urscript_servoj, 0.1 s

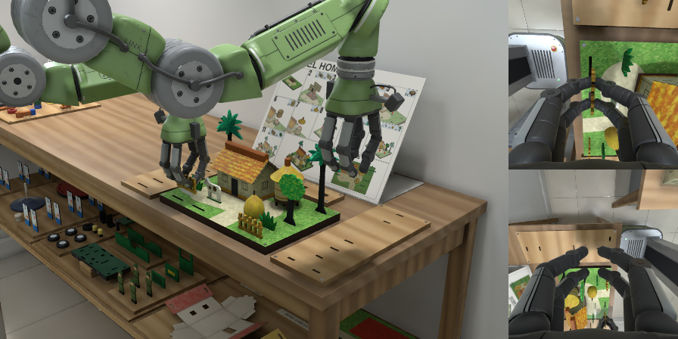R joints 14 -14 61 64 57 -144 -138, 473 -299 187, 0 0 -100, -100 0 0, 13, tips 19 -14 147, 18 14 146, -18 14 146, -18 -14 147. L joints -17 -18 39 76 140 117 -22, 424 96 60, 3 1 -100, 100 0 3, 0, tips 18 6 145, 18 -8 145, -18 -8 146, -18 6 146. Torso joints 842. Base. Camera -289 -874 535, 64 68 -35, 73 -69 0
servoj([0.2526, -0.2487, 1.0678, 1.1133, 0.9886, -2.5076, -2.4091]) # right
rq_move(230) # right
set_thumb([0.019, -0.014, 0.147]) # right
set_index([0.018, 0.014, 0.146]) # right
set_middle([-0.018, 0.014, 0.146]) # right
set_ring([-0.018, -0.014, 0.147]) # right
servoj([-0.3002, -0.3108, 0.6782, 1.3195, 2.4431, 2.0347, -0.3807]) # left
rq_move(255) # left
set_thumb([0.018, 0.006, 0.145]) # left
set_index([0.018, -0.008, 0.145]) # left
set_middle([-0.018, -0.008, 0.146]) # left
set_ring([-0.018, 0.006, 0.146]) # left
set_torso([0.842])
set_base([0.000, 0.000, 0.0000])

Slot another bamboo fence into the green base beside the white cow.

servoj([0.2530, -0.2505, 1.0690, 1.1145, 0.9898, -2.5082, -2.4088]) # right
servoj([-0.3917, -0.2739, 0.6515, 1.3006, 2.4560, 2.0224, -0.2814]) # left
set_thumb([0.018, -0.016, 0.131]) # left
set_index([0.018, 0.027, 0.122]) # left
set_middle([-0.018, 0.027, 0.123]) # left
set_ring([-0.018, -0.029, 0.122]) # left
set_base([0.000, 0.000, -0.0001])
